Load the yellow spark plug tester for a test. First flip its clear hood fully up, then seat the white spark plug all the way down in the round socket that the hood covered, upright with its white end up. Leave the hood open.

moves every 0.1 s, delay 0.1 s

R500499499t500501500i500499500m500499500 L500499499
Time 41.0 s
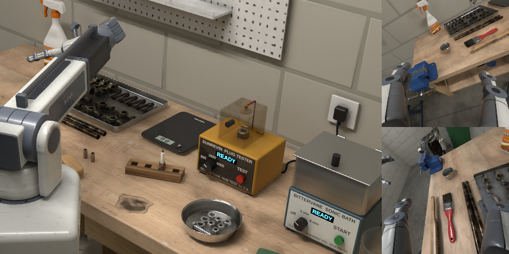C528 R408691700422555530557542571126t500425646i512574647m488574647e448658658 L299686670552554566554539426126t500575645i512426647m488426647e281656609

R504499497499501498500t500509500i500491500m500491500
R511499494497503495500t500507502i500497501m500497501
R520498490496505492500t500514504i500490503m500490503
R527498486494507489500t500502499i500497499m500497499
R532498484493508487500t500499498i500498499m500498499
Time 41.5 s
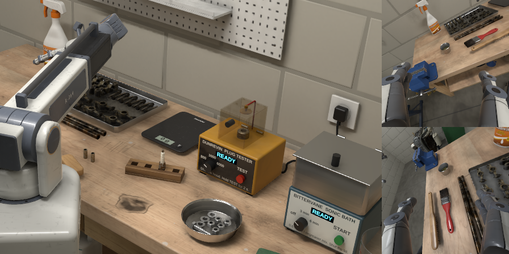C528 R414691697429563531564540566113t500436648i512566649m488566649e449656655 L299686670552554566554539426126t500575645i512426647m488426647e281656609

R536498483493509485500t500497497i500501498m500501498
R538497481493510485500t500500499
R540496480493511486500t500513503i500490502m500490502
R542495480494512486500t500501500i500498500m500498500
R543494479494513487500t500509501i500493501m500493501
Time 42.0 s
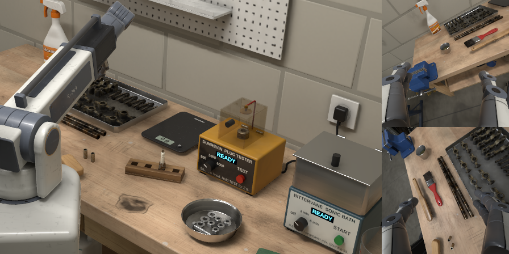C528 R434691687453582532583529547104t500440647i512561648m488561648e453646645 L299686670552554566554539426126t500575645i512426647m488426647e281656609

R545492477494513487500t500496499i500503499m500503499
R547492476494514488500t500506500i500495500m500495500
R547491475495514489500t500494499i500504499m500504499
R547490475496514490500
R548489475497515491500t500494499
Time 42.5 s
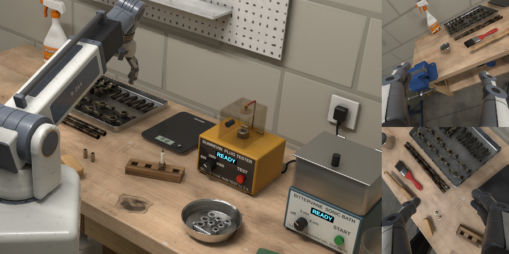C528 R459687674480593531597514522103t500440647i512560647m488560647e459638634 L299686670552554566554539426126t500575645i512426647m488426647e281656609

R548489474497515492500
R547489474497514493500t500499499
R547489474498514494500
R547489474499514494500
R547489473499515495500
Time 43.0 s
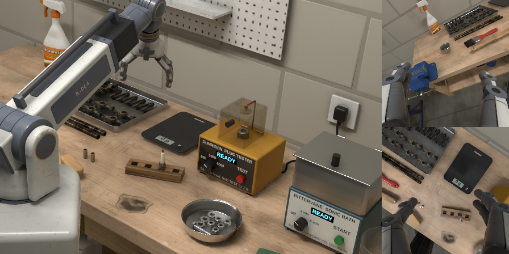C528 R485682659500596529600502495110t500436645i512563647m488563647e470632623 L299686670552554566554539426126t500575645i512426647m488426647e281656609

R547489473499515496500
R547489473500515497500
R547491472501514497500
R547492472501514498500
R547494472501515499500
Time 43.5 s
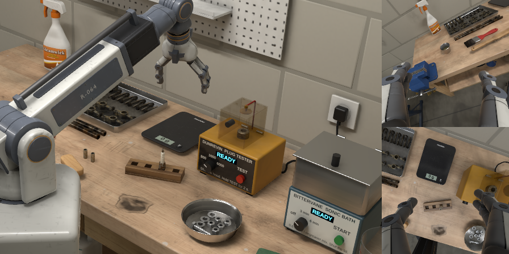C528 R510677644513595527595496468110t500436645i512563647m488563647e483628612 L299686670552554566554539426126t500575645i512426647m488426647e281656609

R547495472501515500500
R544498473501514500500
R540500475502513500500
R532501480502511501500
R525501484501509501500
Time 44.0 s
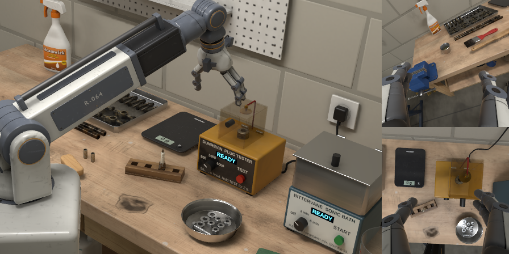C528 R533676629519595526583498445110t500436645i512563647m488563647e500627601 L299686670552554566554539426126t500575645i512426647m488426647e281656609

R516501490501505500500
R508500494501503500500
R503499497
hold
hold
